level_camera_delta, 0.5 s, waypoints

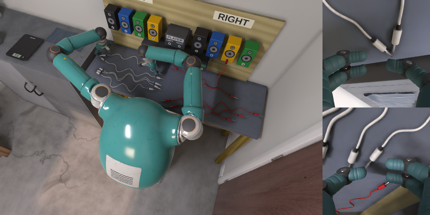R -22 1074 843, 30 94 17, -22 -10 97, 26, tips 0 -23 129, 12 21 131, -12 21 130. L -408 1073 1004, -22 94 27, -67 6 -74, 27, tips 0 23 130, 12 -21 131, -12 -21 130. Base. Camera 1978, 1 89 46, 100 -1 0

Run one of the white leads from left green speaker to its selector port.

R484507501503541513501t500500500i500500499m500500500 L514508493497429483501t500501500i500500500m500500501 B500500500
